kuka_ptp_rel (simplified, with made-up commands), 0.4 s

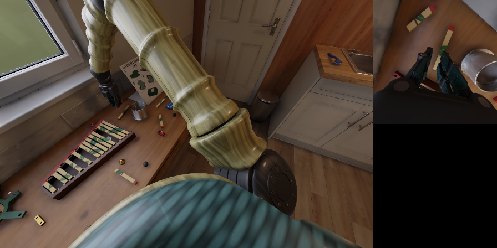R joints 126 3 4 82 -9 -38 63, 898 -217 826, 11 -1 -99, -83 -56 -9, 21. Torso joints 549. Base. Head -46 49. Camera 104 -56 1394, 46 -47 -76, -72 -70 0

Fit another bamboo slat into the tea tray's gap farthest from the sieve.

PTP_REL {A1 -6.67, A2 -1.66, A3 -5.84, A4 -12.39, A5 9.81, A6 -2.36, A7 20.18}
